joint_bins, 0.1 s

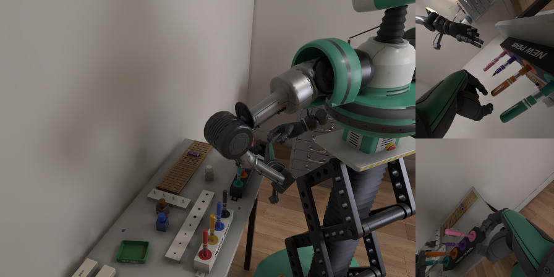R joints 66 34 -120 101 120 15 41, 332 93 104, -29 91 -29, 90 16 -40, 27, tips 15 26 124, 24 68 125, 6 67 125, -10 40 66, -22 39 60. L joints -26 76 -60 125 -97 -78 40, 237 286 163, 87 50 1, -50 86 7, 10, tips 15 -29 125, 15 -65 126, 7 -43 74, -10 -40 66, -22 -39 59. Torso joints 355. Base. Camera -600 816 840, 77 -35 -54, -41 -91 0

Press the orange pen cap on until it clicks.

128 128 128 128 128 128 128 72 128 128 128 128 128 128 128 128 128 128 128 128 128 128 128 128 129 128 128 132 130 122 28 128 128 128 128 128 128 128 128 128 128 128 128 128 128 128 128 128 128 128
